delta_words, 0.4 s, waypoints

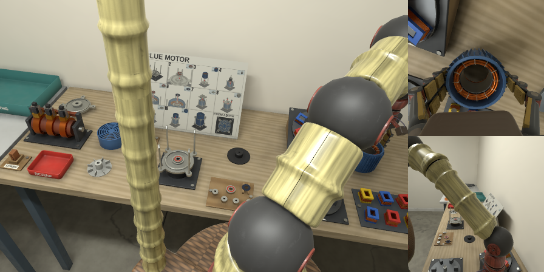R 613 743 782, -1 100 0, 97 1 25, 110. Base. Camera 1614, 3 66 75, 100 -4 0

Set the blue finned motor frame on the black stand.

R left 7 up 164 cw 4 close 11
